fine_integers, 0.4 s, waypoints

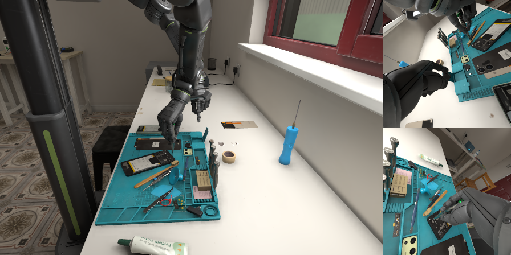R 297 -279 842, 0 0 -100, -78 -63 0, 1, tips 11 33 104, 21 47 106, 5 44 105, -8 34 52, -18 34 47. L 421 -119 842, -6 0 -100, -13 99 1, 0, tips 28 -65 79, 24 -89 104, 5 -33 54, -8 -32 49, -18 -31 46. Base. Camera 189 -866 1180, 25 86 -45, 96 -26 2
29662,-27931,84218,-28319,13493,3,71,1111,3262,10442,2052,4741,10570,469,4445,10457,-786,3384,5208,-1815,3363,4685,42095,-11946,84201,1947,-30791,-107,0,2769,-6517,7911,2361,-8915,10421,463,-3338,5369,-790,-3174,4938,-1823,-3130,4620,0,0,0

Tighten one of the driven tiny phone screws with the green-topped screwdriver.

29379,-28107,83930,-28469,13593,-549,0,1198,3616,10347,1955,4371,10470,476,4409,10446,-792,3387,5200,-1800,3366,4677,42080,-11935,84217,1948,-30787,-89,0,2774,-6530,7892,2399,-9231,10228,460,-3340,5360,-791,-3177,4930,-1807,-3134,4612,-2,-1,-2
